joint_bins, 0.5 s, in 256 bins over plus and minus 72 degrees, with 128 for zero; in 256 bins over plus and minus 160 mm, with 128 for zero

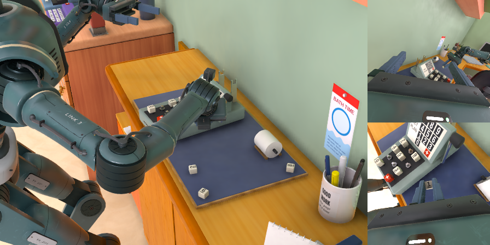R joints 70 61 -78 107 -79 52 -35, 481 -168 850, 22 61 -76, 95 -32 1, 18. L joints 6 44 9 138 -101 48 -6, 427 172 1039, 68 -73 -7, -73 -68 7, 110. Torso joints 299. Base. Camera 127 -1144 1524, 25 80 -55, 95 -32 -4

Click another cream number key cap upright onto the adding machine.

132 121 123 158 67 129 223 23 128 128 128 128 128 128 128 255 128 128 128 128
